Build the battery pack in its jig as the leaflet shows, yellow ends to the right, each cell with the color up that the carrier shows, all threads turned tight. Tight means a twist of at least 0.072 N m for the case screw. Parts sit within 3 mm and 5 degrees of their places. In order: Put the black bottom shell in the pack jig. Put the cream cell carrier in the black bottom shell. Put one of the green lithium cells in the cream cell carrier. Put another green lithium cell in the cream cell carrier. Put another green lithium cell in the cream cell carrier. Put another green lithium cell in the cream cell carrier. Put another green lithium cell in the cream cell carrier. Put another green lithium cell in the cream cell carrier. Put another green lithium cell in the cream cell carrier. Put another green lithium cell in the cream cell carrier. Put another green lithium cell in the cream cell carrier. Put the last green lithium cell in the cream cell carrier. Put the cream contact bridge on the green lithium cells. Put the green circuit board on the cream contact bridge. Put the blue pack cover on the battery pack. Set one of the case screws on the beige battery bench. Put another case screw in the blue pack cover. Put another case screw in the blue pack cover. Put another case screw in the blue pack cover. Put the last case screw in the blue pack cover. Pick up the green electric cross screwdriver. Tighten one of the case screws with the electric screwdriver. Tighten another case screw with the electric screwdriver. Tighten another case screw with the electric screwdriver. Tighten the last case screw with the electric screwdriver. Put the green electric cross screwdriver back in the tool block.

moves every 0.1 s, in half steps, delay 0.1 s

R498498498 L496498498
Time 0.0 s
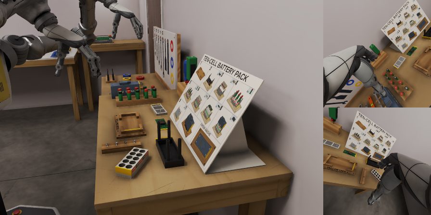C522 R431548442500600500599500489104t509490633i525612635m507613635r489613631e397514360 L454533551500600500401500511104t509510633i525388635m506387635r489387631e387537610

B503500505
B512501517
B525502532
B536504546
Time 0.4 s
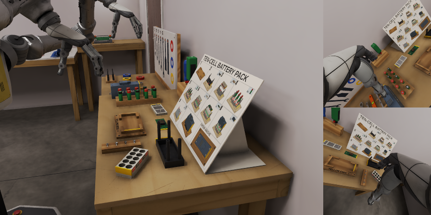C522 R434548445500600500600500493104t509490633i525612635m507613635r489613631e401514362 L454533555500600500400500507104t509510633i525388635m506387635r489387631e386537612

B544505557
B547505563
L494496502 B547505563
B543505557
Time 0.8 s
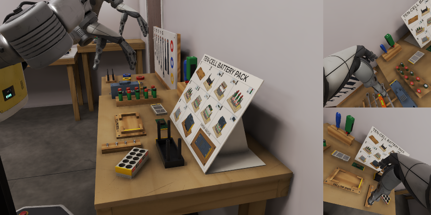C522 R460549472499600500599501511104t509490633i525612635m507613635r489613631e444514384 L459534583499600500401499489104t509510633i525388635m506387635r489387631e379537626

B536504547
B525503534
B513501518
hold
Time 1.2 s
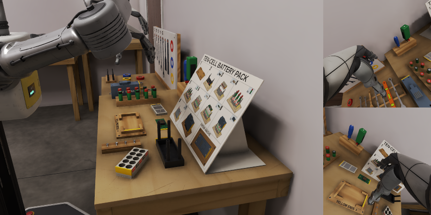C522 R470549488500600499598501521104t509490633i525612635m507613635r489613631e462514398 L458534598500600499402499479104t509510633i525388635m506387635r489387631e375537633

R492496492
hold
hold
hold
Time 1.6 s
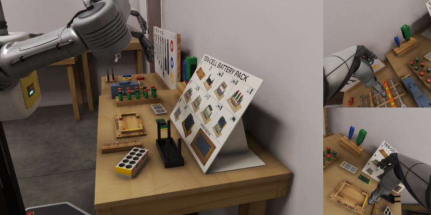C522 R469548487500600500598500522104t509490633i525612635m507613635r489613631e463514399 L457533598500600500402500478104t509510633i525388635m506387635r489387631e374537633

hold
hold
hold
hold
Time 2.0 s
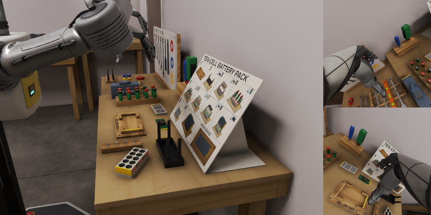C522 R469548488500600500598500522104t509490633i525612635m507613635r489613631e463514399 L457533598500600500402500478104t509510633i525388635m506387635r489387631e374537633

hold
hold
Rr500496501
Rr499475498
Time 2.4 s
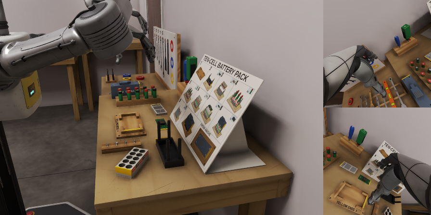C522 R470548488500600500598500522104t509490633i525612635m507613635r489613631e463514399 L457533598500600500402500478104t509510633i525388635m506387635r489387631e374537633

Ri501500500r499439478
Rr500436450
Rr502459444
Rr502488461
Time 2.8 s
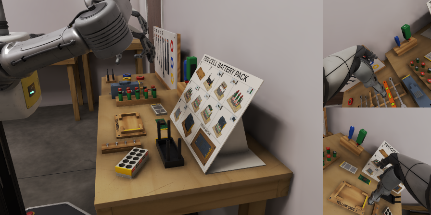C522 R469548488500600500598500522104t509490633i526612635m507613635r488547598e463514399 L457533598500600500402500478104t509510633i525388635m506387635r489387631e374537633

Rr501500485
Rr500500496
R502504490t501504501i500497501m500498500
R513518469t501508501i500494501m500494500r500500499e486498459
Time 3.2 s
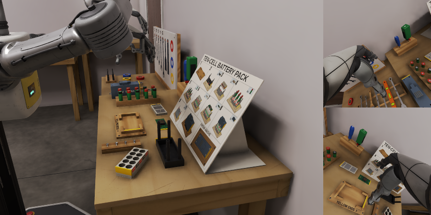C522 R469548487500600500598500522104t509490633i526612635m507613635r489543572e463514399 L457533598500600500402500478104t509510633i525388635m506387635r489387631e374537633

R525534443t502510500i500491500m500491500e475504433
R536546422t502511500i500490500m500489500e468522410
R542556412t501506500m500495500
R546558410t500510501i500496501m500494500r500500499
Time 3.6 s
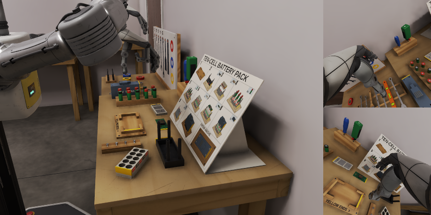C522 R476556475500600500598500522083t511502634i526601636m506602635r489543571e459516386 L457533598500600499402500478104t509510633i525388635m506387635r489387631e374537633

R544558412t500501500i500500499m500499500r500501500e458554412
R544556412t500501500i500497500m500496500r500500501e452548416
R544558410t500508500i500496500m500495500r500500499
R544558410t500498500i500499500m501500500r500499500
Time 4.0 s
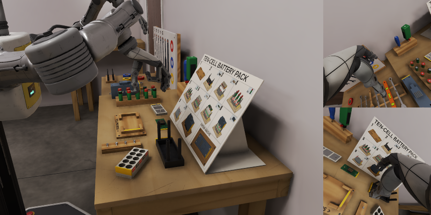C522 R485569457500600500598500522077t511506634i526598636m506599635r489544572e450525367 L457533598500600499402500478104t509510633i525388635m506387635r489387631e374537633

R544558410t500498500m501500500
R544556412i500501499m500501500r500500501
R542554416
R535546429
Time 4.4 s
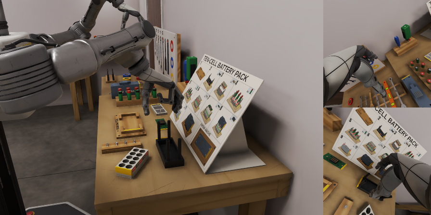C522 R495581439500600500598501522076t511505634i526597635m507598635r489543571e437530354 L457533598500600500402500478104t509510633i525388635m506387635r489387631e374537633

R524534447
R511516472
hold
hold
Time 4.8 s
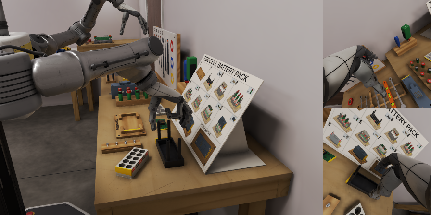C522 R500587429500600500598500522076t511505634i526597635m507598635r489543572e431531348 L457533598500600500402500478104t509510633i525388635m506387635r489387631e374537633

hold
hold
hold
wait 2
R496526500
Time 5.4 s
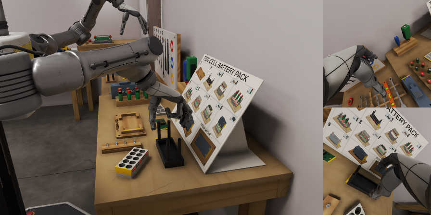C522 R500587430500600500598500522076t511505634i526597635m507598635r489543572e431531348 L457533598500600500402500478104t509510633i525388635m506387635r489387631e374537633

R498554500
R498572500
R498572500
R496568500
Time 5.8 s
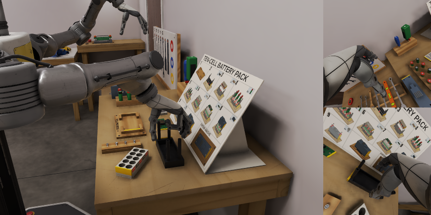C522 R500601430500600500598500522076t511505634i526597635m507597635r489543572e432537349 L457533598500600500402500478104t509510633i525388635m506387635r489387631e374537633

R496558500
R498538500
R498520500
hold
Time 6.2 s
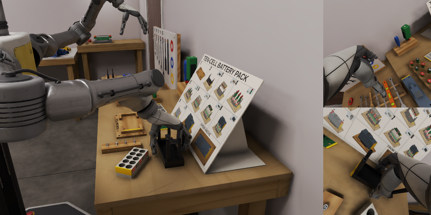C522 R499609430500600500598500522076t511505634i526597635m507597635r489543572e433540349 L457533598500600500402500478104t509510633i525388635m506387635r489387631e374537633

R498500500
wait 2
Rt500501500i500495501m500497500
Rt501505500i500491501m500493500
Rt501508500i500488500m500490500
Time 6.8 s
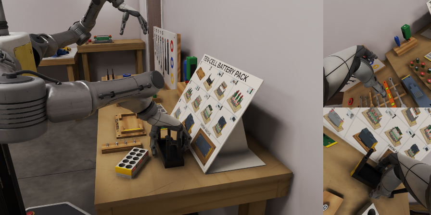C522 R499610430500600500598500522074t511505634i526595635m507596635r489543572e433541349 L457533598500600500402500478104t509510633i525388635m506387635r489387631e374537633

Rt502510500i500491500m500489500
Rt502509500i500497500m500495500
Rt500503500i500497500m500496500
Rt500505499i499496499m500497499r500500499
Rt500512498i499491498m500493498r500500497
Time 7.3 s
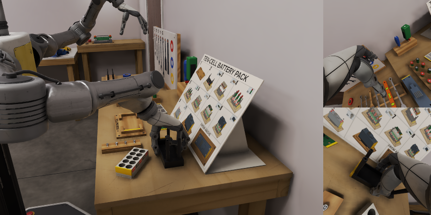C522 R499610430500600500598500522057t512513634i526586636m507586636r489543572e433541349 L457533598500600500402500478104t509510633i525388635m506387635r489387631e374537633

Rt501521497i499489499m500490498
Rt501521497m500491498r500500497
R498496500t501522497i499488499m500489498r500500497
R498490500t501520497m500490498r500500497
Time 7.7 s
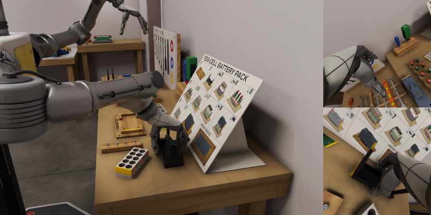C522 R499610430500600500598500522054t513514634i526584636m507584635r489543568e433541349 L457533598500600500402500478104t509510633i525388635m506387635r489387631e374537633

R498482500t501518497i499489498m500491498r500500497
R498472500502502500500t501517498i499490499m500492499r500500497
R494468506502510500500t501516499i499491499m499493499r500501497
R487470513500520500500t500515499i499492499r500501497
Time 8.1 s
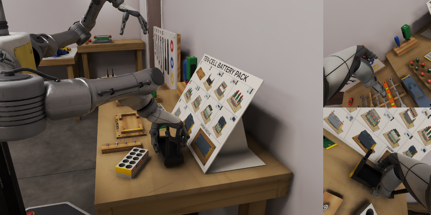C522 R499607430500600500598500521054t513514634i526583635m507584635r489543565e433540349 L457533598500600500402500478104t509510633i525388635m506387635r489387631e374537633

R485474519498530500500t500514499m499494499
R483476523498536500500t500513499i500493499r500501498
R481478525500540500500t500513499m500495499
R481480525500540500500t500512499r500501499e546506542
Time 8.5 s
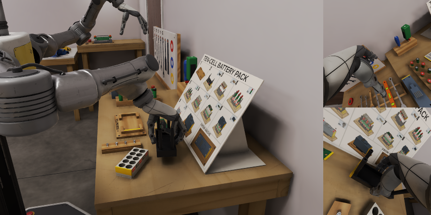C522 R496601434500600500600500498054t512513634i526583636m506584636r489545562e439540354 L457533598500600500402500478104t509510633i525388635m506387635r489387631e374537633

R483482525500540500500t500512499i499494499r500502499e550504548
R481482525498540500500t500513499
R481484525498540500500t500512499
R481482525498540500500t500514499
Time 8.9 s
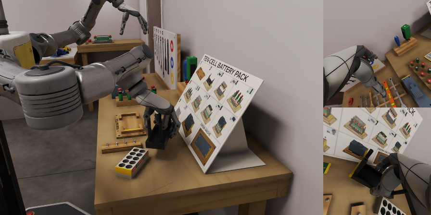C522 R493598438500600501596500473055t512513634i526583635m507584636r489547560e446540361 L457533598500600500402500478104t509510633i525388635m506387635r489387631e374537633

R481482525500540500500t500514498i500493499e545500558
R481482525500542502500t500514498e543480562
R481482525498542502500t500514498e541464564
R481484525498540500500t500513499m500494499e537460564
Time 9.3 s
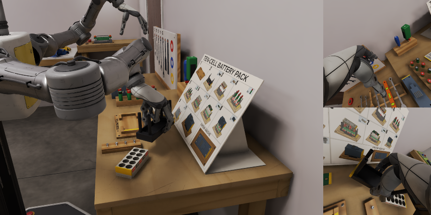C522 R489594444500600501582500443054t512513634i526583635m507584636r489547560e456537375 L457533598500600500402500478104t509510633i525388635m506387635r489387631e375537633

R481484525500540500500t500513499i499493499e531458561
R481486523500540502500t500513499e527460559
R481488523500540502500t500513499e523462559
R481490523498540502500t500513499e521462559
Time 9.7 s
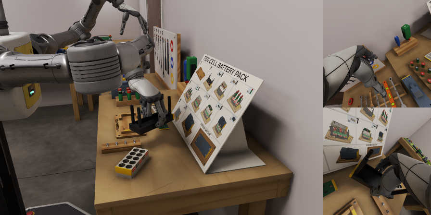C522 R486592449501600500565500424054t512513634i526583635m507584636r489547560e461531384 L457533598500600500402500478104t509510633i525388635m506387635r489387631e374537633

R481490523498540500500t500513499e517460557
R481492523500540500500t500513499e514460555
R481494523500540500500t500514499e512464555
R483496523500540502500t500514499e510468554
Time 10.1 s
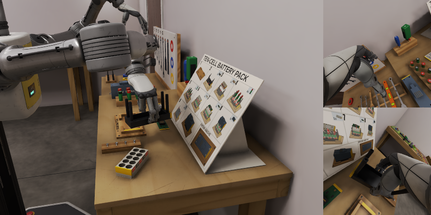C522 R482590455501600500537500407054t512513634i526583635m507584636r489547560e465520398 L457533598500600500402500478104t509510633i525388635m506387635r489387631e374537633

R483496523500540502500t500513499e506466550
R481498523500540500500t500513499e504468548
R481498521500540500500t500513499e500464546
R481502521502540500500t500513499e498464546
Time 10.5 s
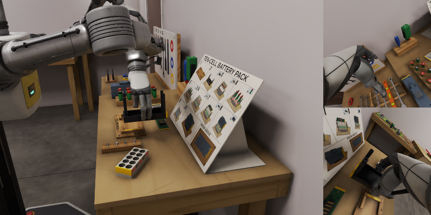C522 R479590460500600499508499400054t512513634i526583635m507584636r489547560e466513409 L457533598500600500402500478104t509510633i525388635m506387635r489387631e374537633

R483502523502540500500t500513499e498470544
R483504523502538500500t500514498e498474544
R481506521500538502500t500514498e496476544
R481506521500540502500t500514498e499488532
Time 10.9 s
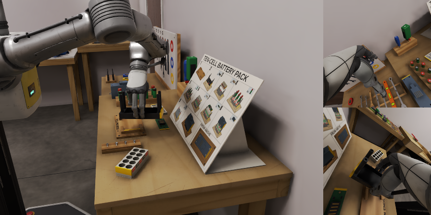C522 R476591465501600500483500401054t512513634i526583635m507584636r489547560e465508416 L457533598500600500402500478104t509510633i525388635m506387635r489387631e374537633

R481508521502540500500t500513499e505508522
R481510521502540500500t500513499
R483512521502540500500t500512499
R483512521500540500500t500512499
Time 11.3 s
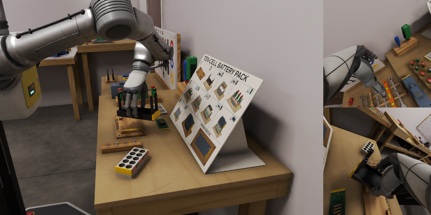C522 R472593470500600499455500411054t512513634i526583635m507584636r489547560e466508421 L457533598500600500402500478104t509510633i525388635m506387635r489387631e374537633

R481512523500538500500t500513499
R479514523502538500500t500513499
R481514521502540500500t500513499
R483512521502540500500t500513499
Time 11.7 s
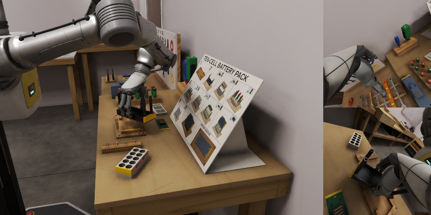C522 R468596476500600499429500430054t512513634i526583635m507584636r489547560e467513422 L457533598500600500402500478104t509510633i525388635m506387635r489387631e374537633

R483512521502540502500t500513499
R481512521502540500500t500513499
R481514521500540500500t500513499
R481512521500540500500t500513499
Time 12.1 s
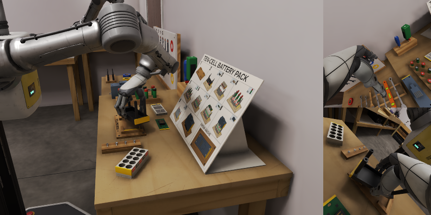C522 R465599481500600499411500454054t512513634i526583635m507584636r489547560e468517421 L457533598500600500402500478104t509510633i525388635m506387635r489387631e374537633

R483510519502536500500t500513499
R485508515502530500500t500513499
R490506510502520500500t500513499m500494498
Rt500513499
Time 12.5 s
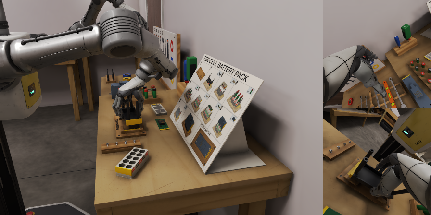C522 R462602485500600499403500474055t512513634i526583635m507584636r489547560e469519420 L457533598500600500402500478104t509510633i525388635m506387635r489387631e374537633

Rt500513499
Rt501514499
Rt501515499
Rt501515499
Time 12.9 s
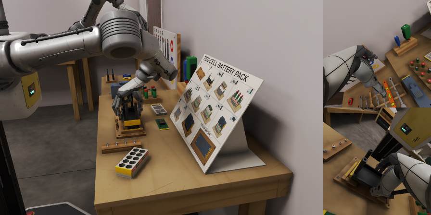C522 R461602485500600500402500478054t512513634i526583635m507584635r489547560e469519419 L457533598500600500402500478104t509510633i525388635m506387635r489387631e374537633

Rt501515499
R498498496t501514499
R498498494t501514499
Rt501514499
Rt501515498
Rt501515498
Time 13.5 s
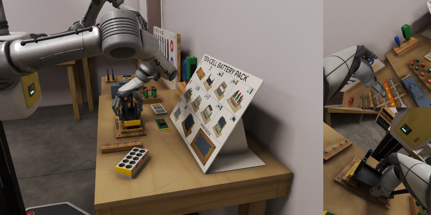C522 R461602485500600500402500478054t512513634i526583635m507584635r489547560e469519419 L457533598500600500402500478104t509510633i525388635m506387635r489387631e374537633

R498500498t501515498
R496504498500502500500t501514499
R494508498500504500500t501514499
R494508498t501514499
R494506496t501514499
